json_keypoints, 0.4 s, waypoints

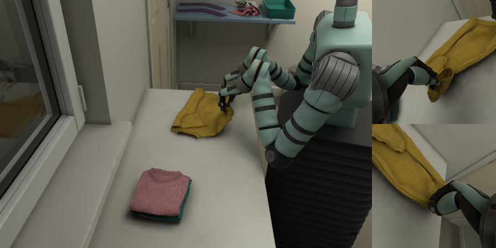R 402 -129 840, 0 0 -100, 100 1 0, 0, tips 13 36 102, 17 48 105, 3 48 104. L 376 77 886, 2 0 -100, -100 -8 -2, 0, tips 12 -35 106, 18 -43 106, 2 -41 105. Base. Camera 200 1105 1542, 25 -78 -58, -95 -32 1
{"right": {"points": [402.5, -129.1, 959.7, 392.0, -129.3, 839.7, 412.0, -129.2, 839.6], "thumb": [13.4, 36.0, 102.1], "index": [17.3, 47.9, 104.6], "middle": [3.0, 47.7, 104.1]}, "left": {"points": [373.0, 76.6, 1006.1, 365.9, 75.9, 885.9, 385.9, 77.6, 886.4], "thumb": [11.9, -34.6, 105.7], "index": [18.1, -43.3, 105.9], "middle": [1.5, -40.8, 105.5]}, "base": [0.0, 0.0, 0.000]}

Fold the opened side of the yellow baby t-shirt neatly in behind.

{"right": {"points": [432.9, -129.3, 963.4, 406.5, -129.9, 845.9, 426.3, -129.7, 843.1], "thumb": [14.7, 48.0, 97.1], "index": [16.8, 37.5, 100.5], "middle": [3.5, 44.4, 102.9]}, "left": {"points": [422.2, 75.9, 1016.9, 403.4, 75.8, 897.9, 423.6, 76.3, 896.5], "thumb": [15.4, -59.4, 95.9], "index": [15.2, -26.4, 97.9], "middle": [4.1, -34.2, 101.3]}}
